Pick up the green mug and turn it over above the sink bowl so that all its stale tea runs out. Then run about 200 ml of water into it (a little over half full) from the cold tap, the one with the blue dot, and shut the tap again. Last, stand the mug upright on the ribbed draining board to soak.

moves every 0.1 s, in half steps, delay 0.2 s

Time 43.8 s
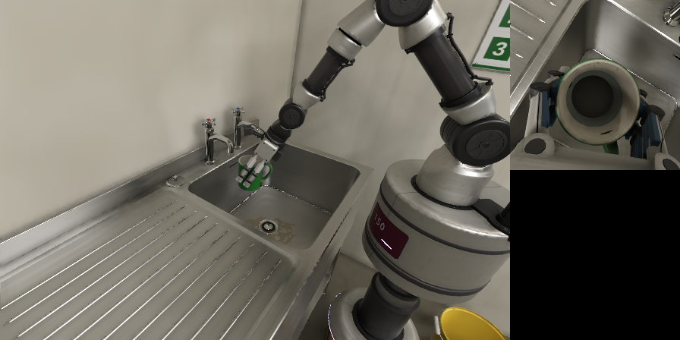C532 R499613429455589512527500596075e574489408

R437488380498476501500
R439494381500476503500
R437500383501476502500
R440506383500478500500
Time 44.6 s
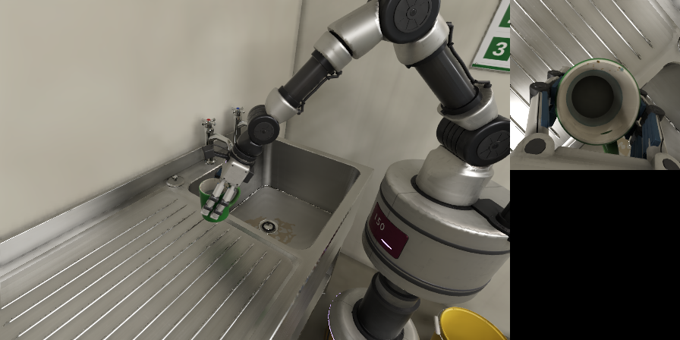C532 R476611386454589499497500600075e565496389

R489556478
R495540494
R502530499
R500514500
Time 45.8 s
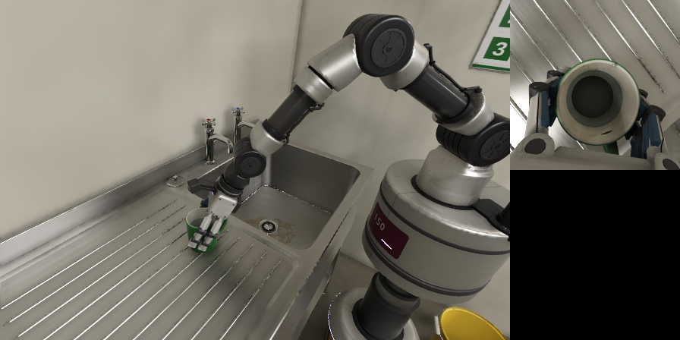C532 R470626376453588495491500600079e556509384

hold
hold
hold
R506492501
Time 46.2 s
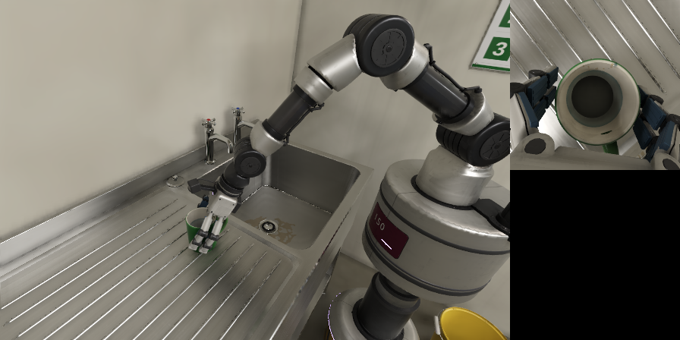C532 R470626376453588495491500600106e556509384

R514476502
R525450504
R538426505
R546406506
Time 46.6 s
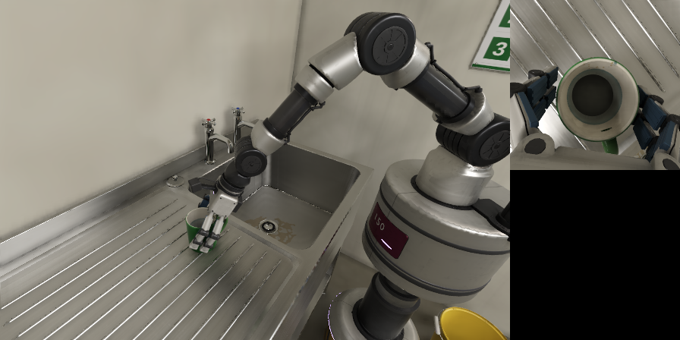C532 R471624376453588495491500600106e557507384

R551396505
R551394505
R548396505
R540410503
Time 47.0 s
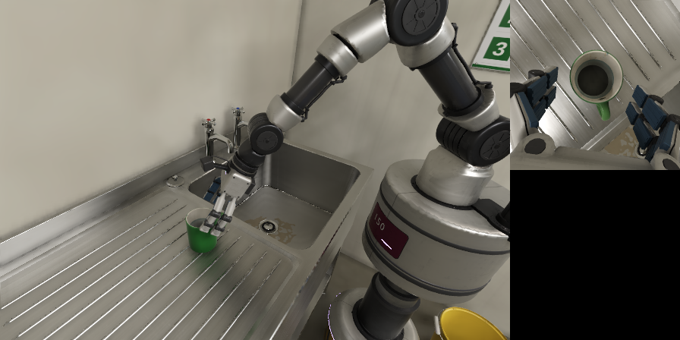C532 R479609377453588495491500600106e567494385

R530432503
R517460503
R507482500
hold
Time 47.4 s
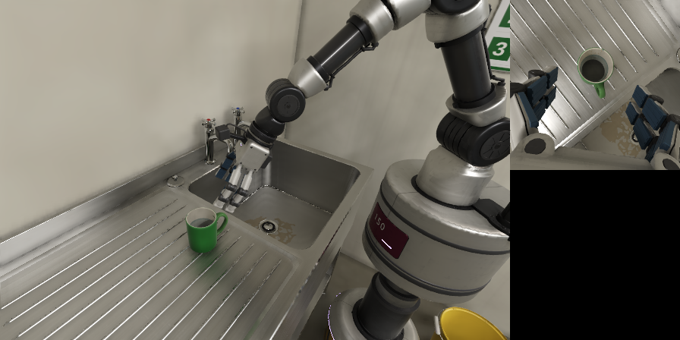C532 R487591377453588495491500600106e580482387

hold
hold
hold
hold
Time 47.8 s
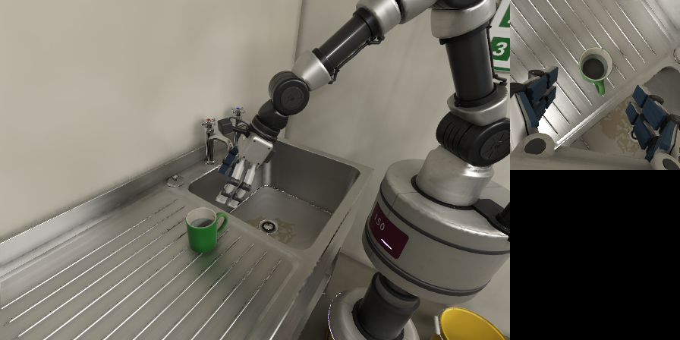C532 R488589377453588495491500600106e582481387

hold
hold
hold
hold
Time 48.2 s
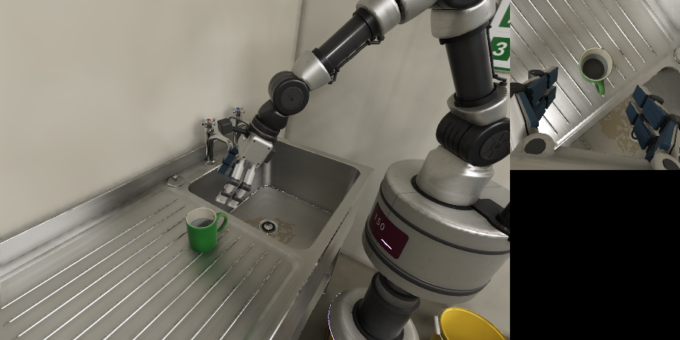C532 R488589377453588495491500600106e582481387

hold
hold
hold
hold
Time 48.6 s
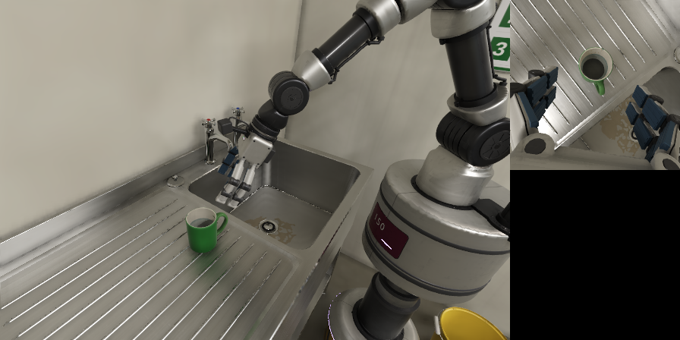C532 R488589377453588495491500600106e582481387

hold
hold
hold
hold
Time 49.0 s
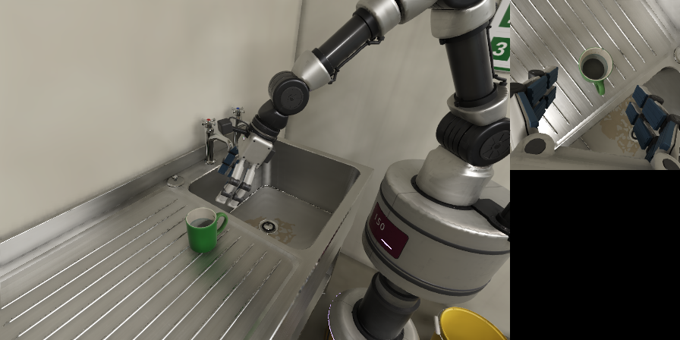C532 R488589377453588495491500600106e582481387

done
